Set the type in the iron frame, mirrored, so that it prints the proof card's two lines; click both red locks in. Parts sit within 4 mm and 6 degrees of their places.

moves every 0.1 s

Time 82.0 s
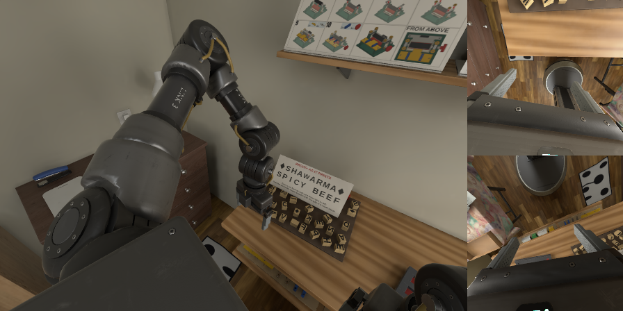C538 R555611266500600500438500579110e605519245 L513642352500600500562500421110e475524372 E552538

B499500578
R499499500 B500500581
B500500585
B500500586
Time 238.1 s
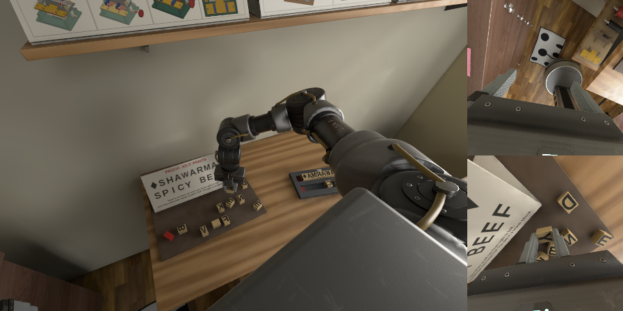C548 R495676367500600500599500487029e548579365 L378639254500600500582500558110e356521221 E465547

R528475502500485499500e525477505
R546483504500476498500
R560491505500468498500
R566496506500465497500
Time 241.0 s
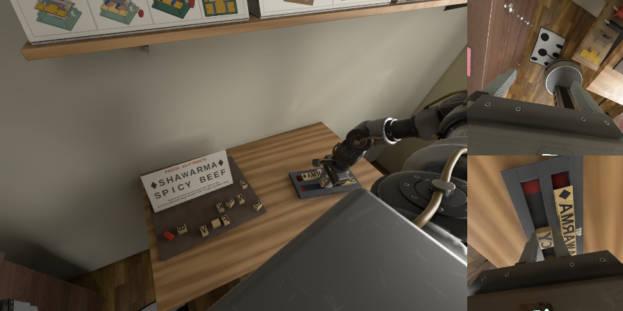C547 R594677375497599513483486598029e621560334 L378639254500600500582500558110e356521222 E465547

R502510495499501500500
R506507498494501499500
R510506502488500498500
R512505503489500498500
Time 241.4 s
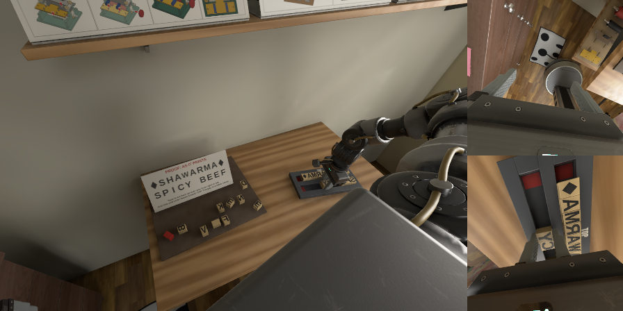C547 R597680375499600503483497599029e618562338 L378639254500600500582500558110e356521222 E465547

R513502503494500498500e491500510
R513500502e498499502
R513499502e501498499
R512500501500500500500
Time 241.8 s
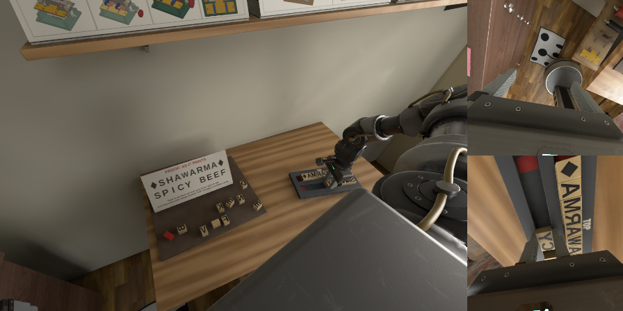C547 R602681376500600500483500599029e616563340 L378639254500600500582500558110e356521222 E465547

R512500502
R512501502
R512501502
R508500501
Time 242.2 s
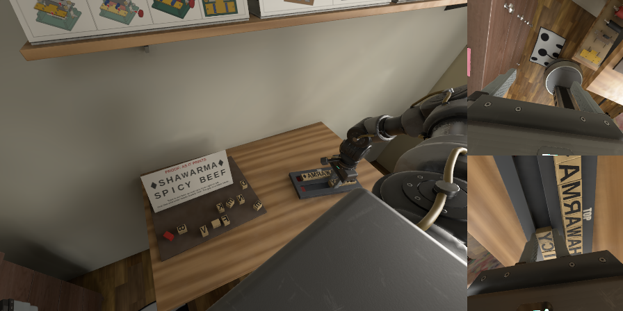C548 R607681377500600500483500599029e616563339 L378639254500600500582500558110e356521221 E465547

R503500500
hold
hold
R501500500500500500510
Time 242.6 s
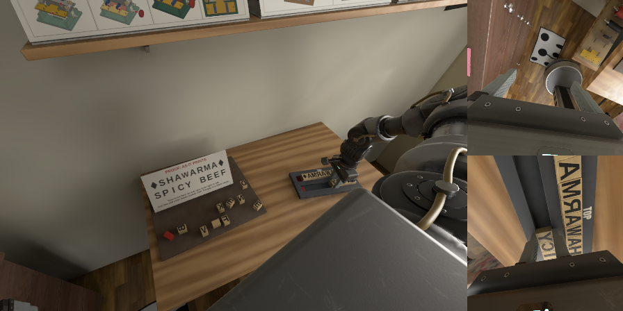C547 R607681377500600500483500599029e617563339 L378639254500600500582500558110e356521221 E465547

R501499500500500500509
hold
R500498501
R499493501
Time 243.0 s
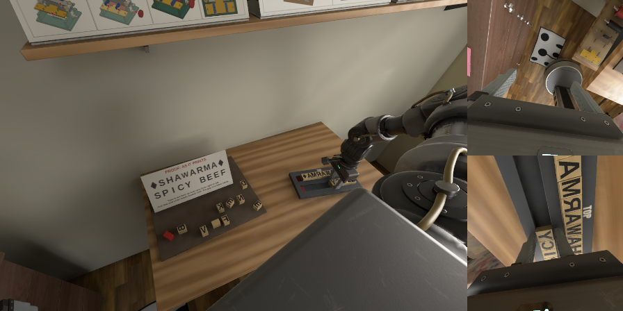C547 R607681377500600500483500599038e616562339 L377639254500600500582500558110e356521222 E465547

R498487500
R491481497
R481479493500499500492
R465483487500498500500
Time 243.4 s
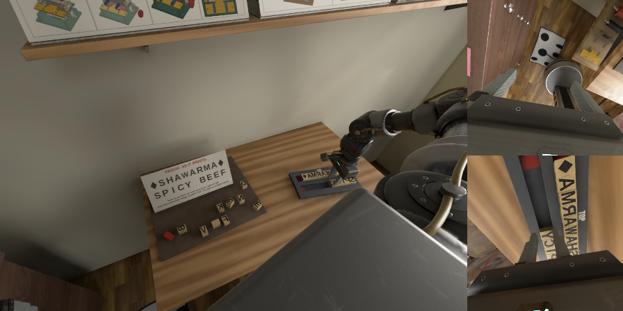C547 R602673375500600500482500598030e620560336 L377639254500600500582500558110e356521222 E465547

R449489482500496500500
R439496479499496500500
R435499478499496500500
R434500477500496500500
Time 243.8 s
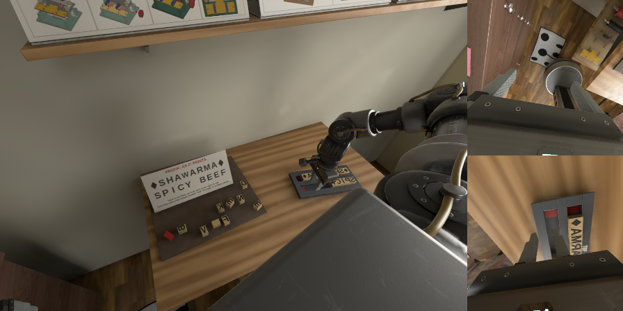C547 R581671368500600500478500598030e616560340 L378639254500600500582500558110e356521222 E465547

R435500476500496500500e468507528
R435500476500496500500e463506531
R435499477500496500500e456508532
R435500477499496500500e451511531
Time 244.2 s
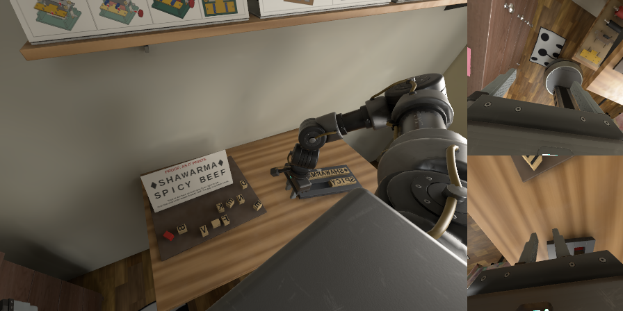C547 R554671358500600501472499596030e601563352 L377639254500600500582500558110e356521222 E465547

R435500477499496500500e444512530
R435500476500496501500e438511527
R435500476500496501500
R435500477500496500500
